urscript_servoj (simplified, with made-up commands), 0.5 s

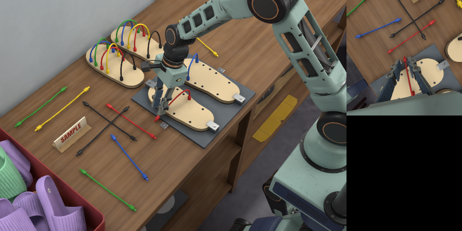R joints -9 36 -5 106 31 36 89, 536 115 75, 9 26 -96, 95 -32 0, 24. Torso joints 352. Base. Camera -46 761 1191, 38 -46 -80, -77 -63 0
servoj([-0.1595, 0.6317, -0.0905, 1.8416, 0.5372, 0.6278, 1.5536])
rq_move(210)
set_torso([0.352])
set_base([0.000, 0.000, 0.0000])

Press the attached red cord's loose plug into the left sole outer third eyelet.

servoj([-0.0984, 0.7161, -0.0211, 1.8408, 0.6066, 0.5448, 1.4531])
set_base([0.000, 0.000, 0.0001])
